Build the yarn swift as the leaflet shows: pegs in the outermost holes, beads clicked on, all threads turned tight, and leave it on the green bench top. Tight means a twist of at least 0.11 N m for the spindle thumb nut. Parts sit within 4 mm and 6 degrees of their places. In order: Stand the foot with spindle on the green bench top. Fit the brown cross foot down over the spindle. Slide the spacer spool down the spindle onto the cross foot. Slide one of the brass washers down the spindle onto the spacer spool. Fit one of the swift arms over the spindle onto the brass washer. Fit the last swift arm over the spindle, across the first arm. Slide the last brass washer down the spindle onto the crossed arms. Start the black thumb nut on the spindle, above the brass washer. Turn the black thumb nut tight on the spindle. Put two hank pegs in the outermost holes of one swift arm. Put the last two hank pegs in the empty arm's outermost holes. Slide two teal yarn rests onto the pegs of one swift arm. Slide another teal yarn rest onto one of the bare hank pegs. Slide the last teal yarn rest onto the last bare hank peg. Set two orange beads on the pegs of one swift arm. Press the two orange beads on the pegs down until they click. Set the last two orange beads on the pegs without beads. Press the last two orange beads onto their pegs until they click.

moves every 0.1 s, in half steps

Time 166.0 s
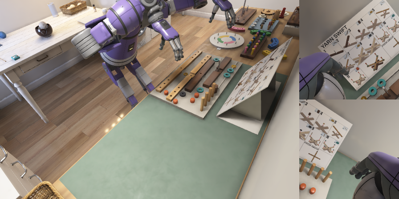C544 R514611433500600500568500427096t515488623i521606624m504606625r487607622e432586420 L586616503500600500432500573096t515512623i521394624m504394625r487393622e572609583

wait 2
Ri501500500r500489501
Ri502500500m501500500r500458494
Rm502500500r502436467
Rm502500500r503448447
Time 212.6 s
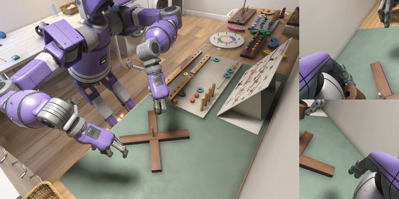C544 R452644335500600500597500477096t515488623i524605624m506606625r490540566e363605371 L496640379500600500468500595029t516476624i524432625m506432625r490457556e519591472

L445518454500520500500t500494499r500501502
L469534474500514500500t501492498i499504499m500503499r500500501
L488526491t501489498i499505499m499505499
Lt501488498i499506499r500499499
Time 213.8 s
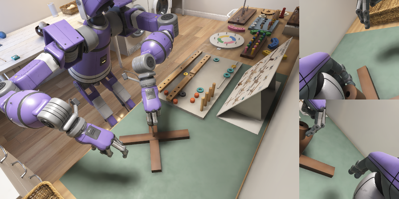C544 R452644335500600500597500477096t515488623i524605624m506606625r490540566e363606371 L488651372500600499478501598030t516477624i524432625m506432625r490458559e514597466

L500530500t500490498i500505499m500504499r500500501
L500526500t501488498i499507499m500505499r500499498
L500522500
L500528500t501490498r500499497
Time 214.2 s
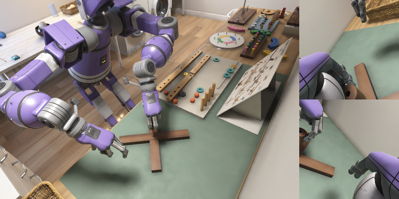C544 R452644335500600500597500477096t515488623i524605624m506606625r490540566e363606371 L488656372500600499478501598028t516475624i524432626m506433625r490458558e514601466

L500538500t500493499i499504499m500503499
L500544500t500495499e497520497
L500546500t500496499i500503499m500502499r500500501e496520499
L500546500t500497499i500502499m500501499r500501503e496524499
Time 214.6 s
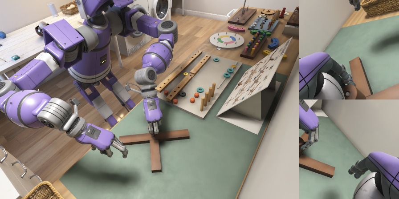C544 R452644335500600500597500477096t515488623i524605624m506606625r490540566e363605371 L488666372500600499478501598029t515477624i524432626m506433625r490457557e513605465

L500546500t500497500r500501504e496526499
L500540500r500501504e496522499
L500532500t500493499i499504499m500502499r500501502
L500518500t501491498m500503499r500500499
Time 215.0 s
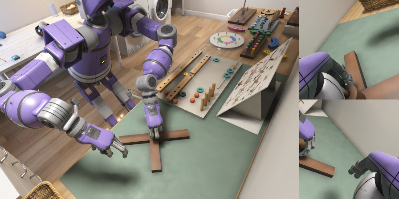C544 R452644335500600500597500477096t515488623i524605624m506606625r490540566e363605371 L488673372500600499478501598029t515477625i524432625m506433625r490459561e512610465

Lt501492498r500500497
Lm500503500
Lt501493499r500499498
Lt501494499
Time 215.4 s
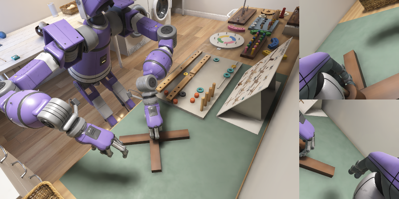C544 R452644335500600500597500477096t515488623i524605624m506606625r490540566e363605371 L488674372500600499478501598029t516476624i524432625m506433625r490458558e512610465

Lt500498500i500501500m500501500r500500501
Lt500501500i500499500m500499499
Li500498500m500498499
Lt500502500i500498500m500497500
Lt500502500i500497500m500497500
Lt500504500i500495500m500495500r500500501
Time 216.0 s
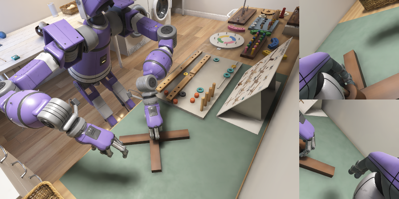C544 R452644335500600500597500477096t515488623i524605624m506606625r490540566e363605371 L488674372500600499478501598034t515478624i524430625m506430625r490458559e512610465

Lm500495500r500501504
Li500497500r500501505
Lr500501505
L500496500i500499500
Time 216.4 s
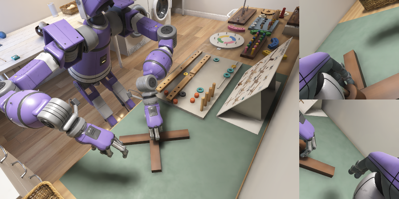C544 R452644335500600500597500477096t515488623i524605624m506606625r490540566e363605371 L488674372500600499478501598041t515481624i524425625m506425625r490459563e512611465

L500480500r500500502
L500460500
L498450500
L500446500
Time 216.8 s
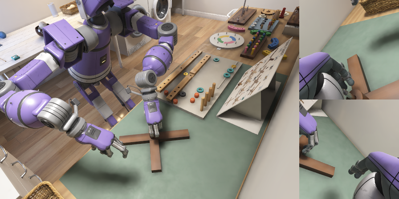C544 R452644335500600500597500477096t515488623i524605624m506606625r490540566e363605371 L488667372500600499478501598042t515482624i524425625m506425625r490459566e513607465

L500444500500502500500e505464503
L503442505500504500500e508460508
L514454528500510498500
L526464555500518498500
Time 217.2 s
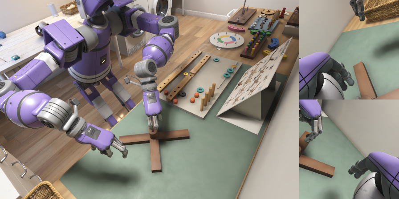C544 R452644335501600500597499477096t515488623i524605624m506606625r490540566e363605371 L489655375501600499482502598042t515482624i524425625m506425625r490459566e516600468

L537480579500522498500
L544494593500522498500
L545500597501522496500e549492596
L545502597501522496500e542490600
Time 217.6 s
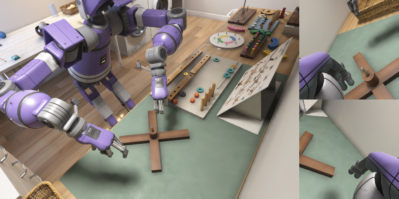C544 R452644335501600500597500478096t515488623i524605624m506606625r490540566e363605371 L497653391503600498496502600042t515482624i524425625m506425625r490459566e527598487

L543502595502522499500e534498601
L543502595502522499500e525500601
L535502578502518499500e517498586
L527500558502512499500
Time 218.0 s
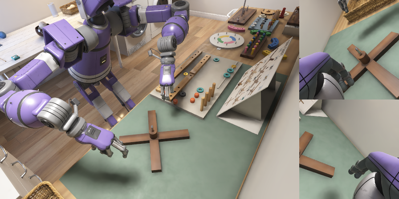C544 R452644335501600500597499477096t515488623i524605624m506606625r490540566e363605371 L507653413505600498513502599042t515482624i524425625m506425625r490459566e533597508

L515502530502506500500
L504500509500502500500
hold
hold
